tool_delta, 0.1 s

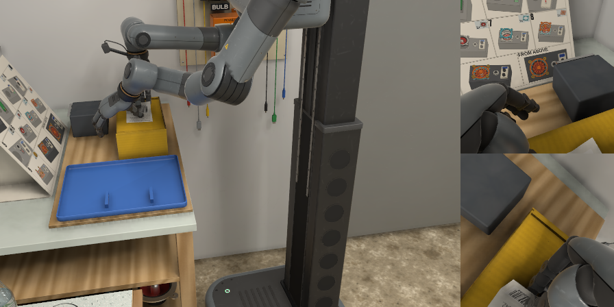R -287 570 1393, 13 82 -55, -13 57 81, 0, tips 17 38 123, 24 50 124, 6 51 124, -13 48 121. L -338 595 1330, 6 85 52, 96 -18 19, 96, tips 16 17 120, 29 -105 124, 6 -107 125, -18 -107 121. Base. Camera 1490, 0 47 88, 100 1 0

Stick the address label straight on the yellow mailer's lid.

R501500499500500500501t502510497i499493497m500495497r500500500 L515500511501500500496t501493503i500499500m500501500r500500500 B500500500
